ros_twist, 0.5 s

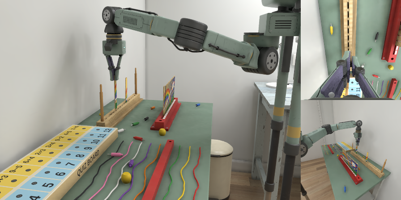R 803 84 955, 1 0 -100, -100 0 -1, 2. Base. Camera 395 1236 1145, 21 -95 -23, -98 -22 0

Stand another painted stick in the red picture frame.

twist: {linear: {x: -0.203, y: 0.017, z: 0.003}, angular: {x: 0.00, y: 0.00, z: 0.00}}
gripper: {position: 0.000}
cmd_vel: {linear: {x: 0.000, y: 0.000}, angular: {z: 0.000}}
